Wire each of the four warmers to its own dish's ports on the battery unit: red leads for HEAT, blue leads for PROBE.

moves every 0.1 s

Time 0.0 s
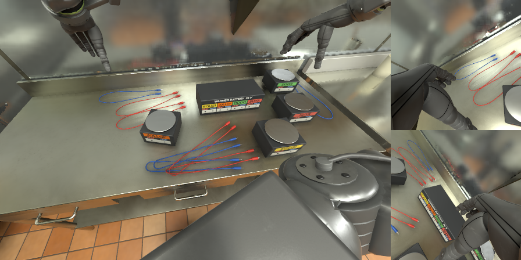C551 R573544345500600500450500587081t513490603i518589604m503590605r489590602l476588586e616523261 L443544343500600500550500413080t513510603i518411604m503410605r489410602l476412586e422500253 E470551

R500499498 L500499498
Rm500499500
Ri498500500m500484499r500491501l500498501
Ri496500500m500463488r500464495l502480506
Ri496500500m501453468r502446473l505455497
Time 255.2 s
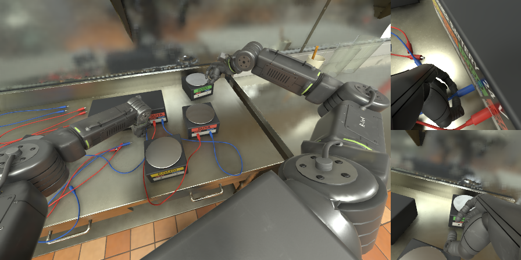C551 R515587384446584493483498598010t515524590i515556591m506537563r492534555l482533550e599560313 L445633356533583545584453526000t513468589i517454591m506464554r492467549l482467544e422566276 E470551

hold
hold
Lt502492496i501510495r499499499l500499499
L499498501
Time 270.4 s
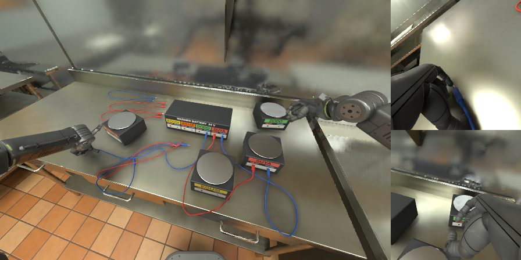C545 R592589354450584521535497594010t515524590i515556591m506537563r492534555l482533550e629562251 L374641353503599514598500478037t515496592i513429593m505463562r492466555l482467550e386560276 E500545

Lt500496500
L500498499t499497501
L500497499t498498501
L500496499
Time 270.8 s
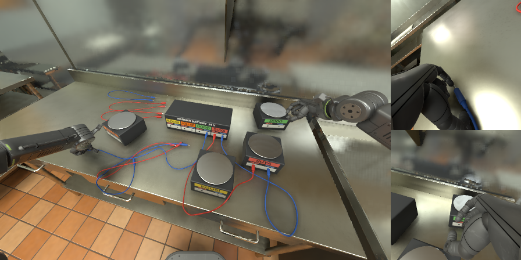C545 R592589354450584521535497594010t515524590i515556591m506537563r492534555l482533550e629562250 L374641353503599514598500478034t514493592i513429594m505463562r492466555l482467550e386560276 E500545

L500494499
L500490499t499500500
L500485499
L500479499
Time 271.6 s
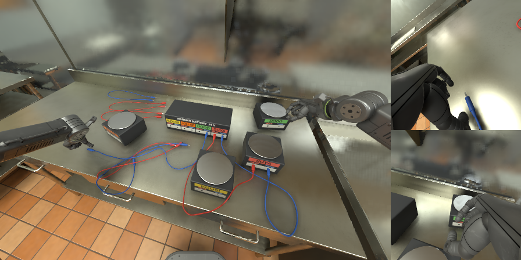C545 R592589354450584521535497594010t515524590i515556591m506537563r492534555l482533550e629562251 L374629353503599514598500478034t513493593i513429594m505463562r492466555l482467550e383556272 E500545

L500483499
hold
hold
L500498499
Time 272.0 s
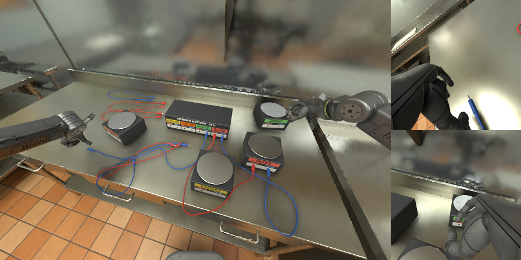C545 R592589354450584521535497594010t515524590i515556591m506537563r492534555l482533550e629562251 L374626353503599514598500478034t513493593i513429594m505463562r492466555l482467550e383555271 E500545

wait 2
L500499499
hold
R496502502500501500500 L501489499
R490507506499502500500 L502474499501501500500e498491496
R484511509499504499500 L508457499503507499500e493485486
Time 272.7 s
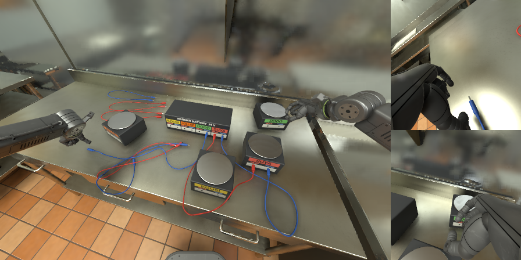C545 R591590355450584521535498594010t515524590i515556591m506537563r492534555l482533550e628563252 L375623353503599514598500478034t513493593i513429594m505463562r492466555l482467550e382554270 E500545

R482513510499504499500 L518445500506515499500
R485510508499504499500 L529445501509523497500
L538452501512530496500
L544466501513535494500
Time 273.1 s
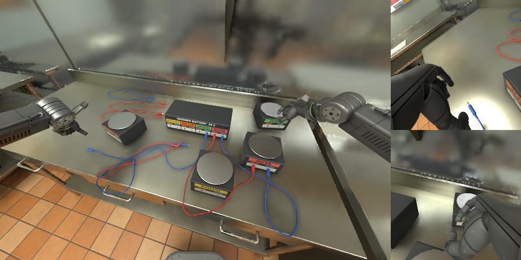C545 R586593358452585522539499592010t515524590i515556591m506537563r492534555l482533550e626566256 L382607353509597521591500459034t513493593i513429594m505463562r492466555l482467550e378550262 E500545

L547478502514538492500
L548483502514539490500
L548482503513539488500
L545477503512537488500
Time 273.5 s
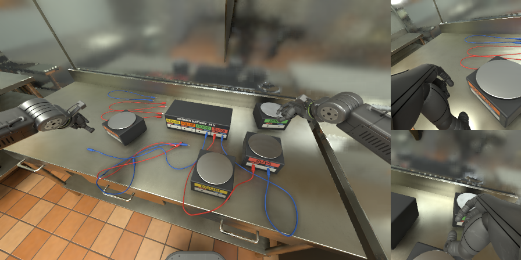C545 R586593358452585522539499592010t515524590i515556591m506537563r492534555l482533550e626566257 L398600355528592526567501426034t513493593i513429594m505463562r492466555l482467550e375552254 E500545

R500500499 L541472503510533488500
L534472503508528489500
L527475503506522491500
L518482502504515494500
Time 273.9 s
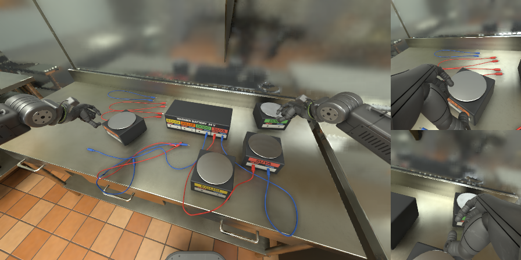C545 R586593358452585522539499592010t515524590i515556591m506537563r492534555l482533550e626566257 L410592355546586522540502408034t513493593i513429594m505463562r492466555l482467550e375552252 E500545

L510489501
L505495499501504498500
L502498499
hold
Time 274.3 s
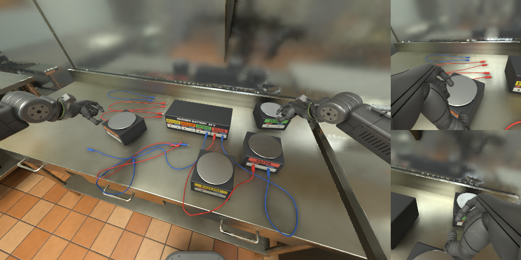C545 R586593358452585522539499592010t515524590i515556591m506537563r492534555l482533550e626566257 L413589356551584520533502406034t513493593i513429594m505463562r492466555l482467550e375551253 E500545

hold
R500499499
hold
hold
R501499499
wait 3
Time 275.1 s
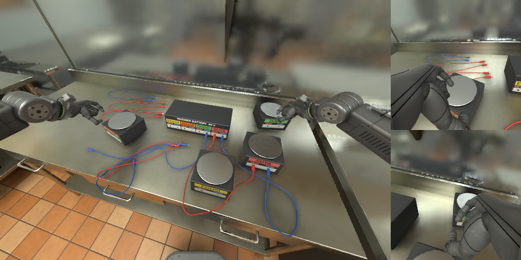C545 R586593358452585522539499592010t515524590i515556591m506537563r492534555l482533550e626566257 L413589356551584520533502406034t513493593i513429594m505463562r492466555l482467550e375551253 E500545

B500501501
B499506506
B496516515
L497500498 B493528526
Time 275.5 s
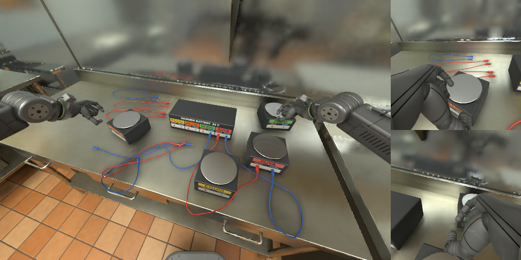C545 R585594358451585522539499592010t515524590i515556591m506537563r492534555l482533550e626566255 L412589356550584519533502406034t513493593i513429594m505463562r492466555l482467550e374551254 E500545

B491538536
B489546545
B486553552
B485559556
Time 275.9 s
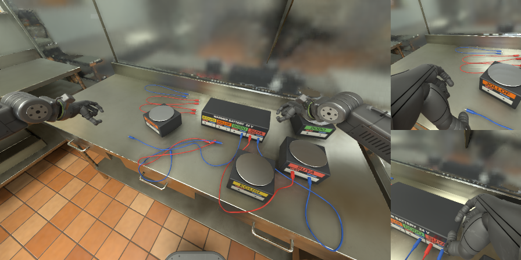C545 R585593358452585522539499592010t515524590i515556591m506537563r492534555l482533550e630566254 L412589355551584519533502406034t513493593i513429594m505463562r492466555l482467550e379551255 E500545

B484562559
R500499498 B483563561
B483562561
B484560559
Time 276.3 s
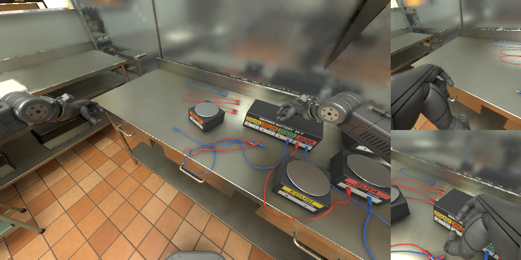C545 R586593358452585522539499592010t515524590i515556591m506537563r492534555l482533550e631566254 L413589355551584520533502406034t513493593i513429594m505463562r492466555l482467550e380551255 E500545

B485556554
B487549547
B490540539
B493531530
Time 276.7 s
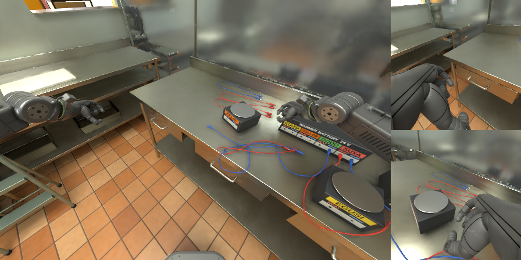C545 R587593358452585522539498592010t515524590i515556591m506537563r492534555l482533550e630566256 L413590356551584520533502406034t513493593i513429594m505463562r492466555l482467550e379551255 E500545

B496521520
B498510510
hold
hold
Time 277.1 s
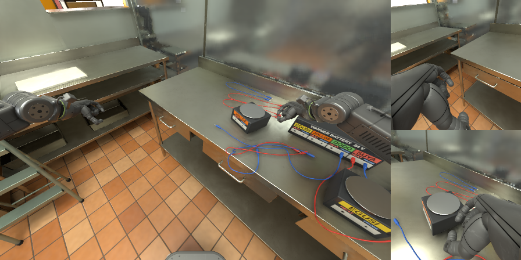C545 R587593358452585522539499592010t515524590i515556591m506537563r492534555l482533550e627566257 L413589356551584520533502406034t513493593i513429594m505463562r492466555l482467550e376551253 E500545

hold
hold
hold
hold
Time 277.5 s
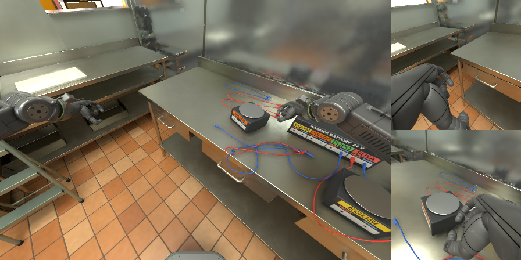C545 R586593358452585522539499592010t515524590i515556591m506537563r492534555l482533550e626566257 L412589356551584520533502406034t513493593i513429594m505463562r492466555l482467550e375551253 E500545

hold
hold
R488507507499503500500
R474514516499506499500
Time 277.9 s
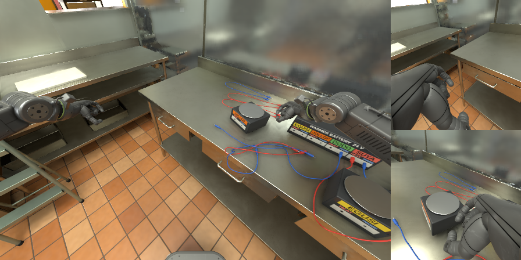C545 R584594359452585522541499591010t515524590i515556591m506537563r492534555l482533550e626567257 L412589356551584520533502406034t513493593i513429594m505463562r492466555l482467550e375551253 E500545

R456520528498511499500
R443521537497514498500
R434517543497516498500
R430513546497517498500
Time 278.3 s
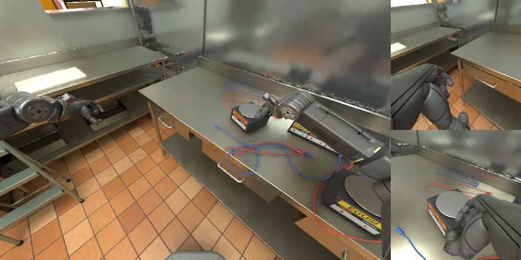C545 R568601371457587525553502585010t515524590i515556591m506537563r492534555l482533550e616575273 L412589356551584520533502406034t513493593i513429594m505463562r492466555l482467550e375551253 E500545

R429516545497517498500e431516565
R431525543497517499500e427513558
R438539538497515499500
R448552532498513499500
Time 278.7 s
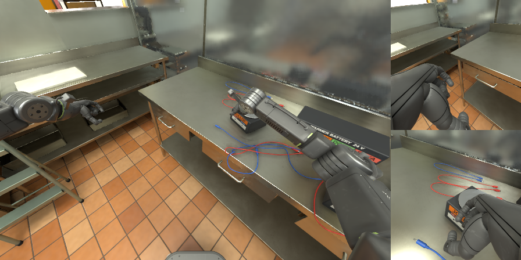C545 R549608384462588528566505575010t515524590i515556591m506537563r492534555l482533550e595580292 L413589356551584520533502406034t513493593i513429594m505463562r492466555l482467550e375551252 E500545

R462560523498510499500
R475561515499507499500
R486554507
R494543502
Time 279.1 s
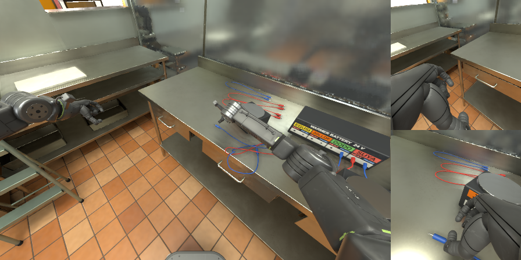C545 R539628391465589529572506569010t515524590i515556591m506537563r492534555l482533550e580586297 L413589355551584520533502406034t513493593i513429594m505463562r492466555l482467550e375551252 E500545

R499528499
hold
R501506499
hold
